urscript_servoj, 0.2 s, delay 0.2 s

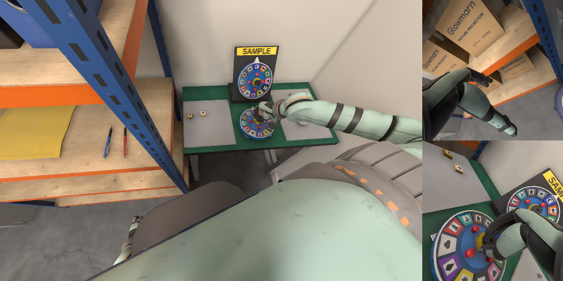R joints -17 76 -8 126 49 -52 59, 348 -392 372, 1 0 -100, 100 3 1, 20, tips 11 22 104, 20 53 105, 6 57 105. L joints -29 16 -20 88 -20 -20 45, 177 243 81, 0 0 -100, -100 0 0, 81, tips 13 10 103, 18 -89 104, 3 -90 105. Torso joints 271. Base. Camera 100 -30 904, 39 -22 -89, -42 -91 4
servoj([-0.2888, 1.3230, -0.1309, 2.1908, 0.8624, -0.9067, 1.0256]) # right
rq_move(190) # right
set_thumb([0.011, 0.022, 0.104]) # right
set_index([0.020, 0.053, 0.105]) # right
set_middle([0.006, 0.057, 0.105]) # right
servoj([-0.5060, 0.2740, -0.3534, 1.5419, -0.3413, -0.3496, 0.7867]) # left
rq_move(0) # left
set_thumb([0.013, 0.010, 0.103]) # left
set_index([0.018, -0.089, 0.104]) # left
set_middle([0.003, -0.090, 0.105]) # left
set_torso([0.271])
set_base([0.000, 0.000, 0.0000])

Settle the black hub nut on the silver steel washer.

servoj([-0.2300, 1.1399, -0.1248, 2.2570, 0.7830, -1.3370, 1.4491]) # right
rq_move(237) # right
set_thumb([0.015, 0.047, 0.095]) # right
set_index([0.018, 0.042, 0.101]) # right
set_middle([0.005, 0.042, 0.099]) # right
servoj([-0.5066, 0.2731, -0.3532, 1.5430, -0.3421, -0.3505, 0.7864]) # left
set_middle([0.003, -0.089, 0.105]) # left
set_base([0.000, 0.000, 0.0002])
